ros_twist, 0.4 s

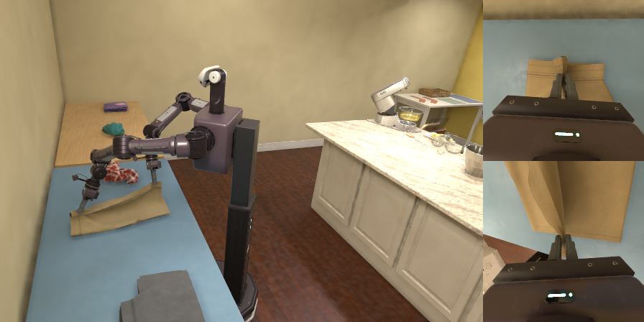R 396 -11 910, -28 32 -91, 59 -69 -42, 8. L 632 310 869, 24 49 -84, 63 -74 -25, 6. Base. Camera -391 1488 1846, 18 -89 -42, -97 -24 8

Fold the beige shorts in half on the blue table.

right_twist: {linear: {x: 0.064, y: -0.078, z: -0.110}, angular: {x: 0.21, y: 0.17, z: -0.01}}
right_gripper: {position: 0.005}
left_twist: {linear: {x: 0.040, y: -0.044, z: -0.055}, angular: {x: 0.11, y: 0.09, z: 0.01}}
left_gripper: {position: 0.007}
cmd_vel: {linear: {x: 0.000, y: 0.000}, angular: {z: 0.000}}
